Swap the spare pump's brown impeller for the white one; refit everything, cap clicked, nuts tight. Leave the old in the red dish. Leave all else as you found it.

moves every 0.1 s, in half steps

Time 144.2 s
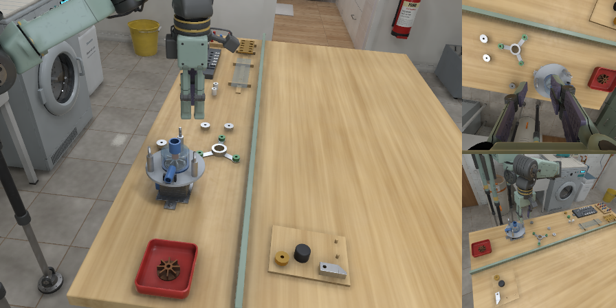C538 R488596416500600500513500401046e440562487

R566538600500458500500e485526543
R558570586500458500500
R546594569500458500500
R529604543502462499500
R516602524502466499500
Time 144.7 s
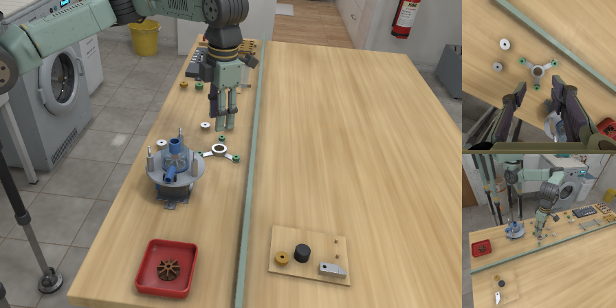C538 R500618435500600500549500413047e437572497

R508578510502474499500
R503552503500482500500
R499524498
hold
hold
hold
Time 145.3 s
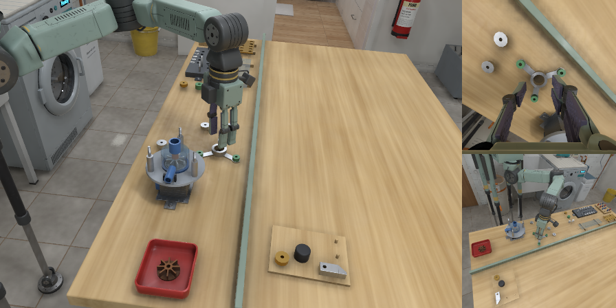C538 R501628436500600500558500419047e437577499

hold
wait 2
R500522500
R501542502
R501544502
R500530500499500498460
